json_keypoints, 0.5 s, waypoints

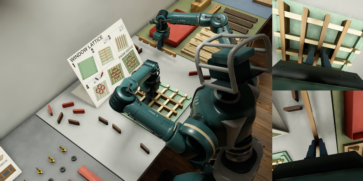R 559 -350 76, 0 0 -100, -3 -100 0, 11. L 398 -6 47, 0 0 -100, -2 -100 0, 21. Base. Camera -140 805 1161, 41 -53 -74, -80 -60 -1
{"right": {"points": [558.7, -349.3, 195.6, 559.3, -334.0, 75.6, 558.3, -365.4, 75.7]}, "left": {"points": [397.9, -5.9, 167.4, 397.7, -26.6, 47.4, 398.4, 14.9, 47.4]}, "base": [0.0, 0.0, 0.000]}

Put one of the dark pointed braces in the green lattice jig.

{"right": {"points": [426.8, -214.0, 210.0, 426.5, -203.5, 90.0, 426.1, -224.0, 90.0]}, "left": {"points": [494.9, 138.1, 198.1, 498.1, 114.8, 78.1, 491.1, 160.7, 78.0]}, "base": [-0.2, 0.0, 0.000]}
